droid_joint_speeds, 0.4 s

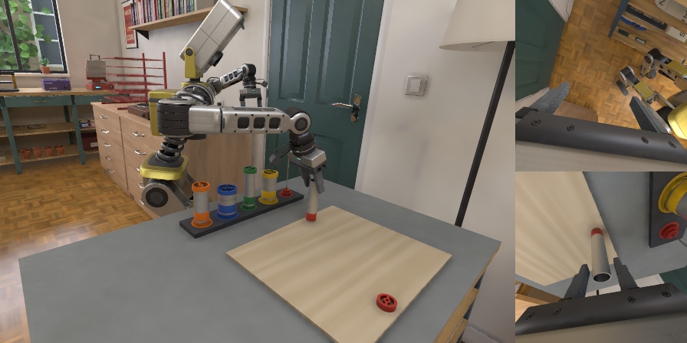R joints 77 95 -78 106 -83 65 -14, 408 -450 123, 37 17 -91, -40 91 0, 45. L joints 103 86 -75 133 -70 100 3, 299 295 226, 11 -13 -98, -74 -68 0, 110. Torso joints 311. Base. Camera 145 -1204 427, 12 94 -32, 99 -11 4

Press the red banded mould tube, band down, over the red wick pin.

[0.01, 0.00, 0.02, 0.00, 0.01, 0.03, 0.00, 0.83, 0.00, 0.00, 0.00, 0.00, 0.00, 0.00, 0.00, 0.00, 0.000, 0.000, 0.000, 0.000]
